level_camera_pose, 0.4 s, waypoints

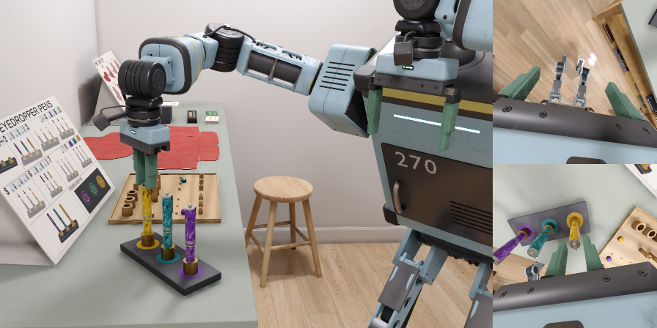R -197 362 948, -1 100 0, -69 -1 72, 27. L 259 200 757, 0 100 0, -71 0 71, 110. Base. Camera 526, 1 32 95, 100 -2 0
R451591487499600500431499572027 L565550439500600500429500571110 B500500500

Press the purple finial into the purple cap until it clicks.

R451586488499600500431499572027
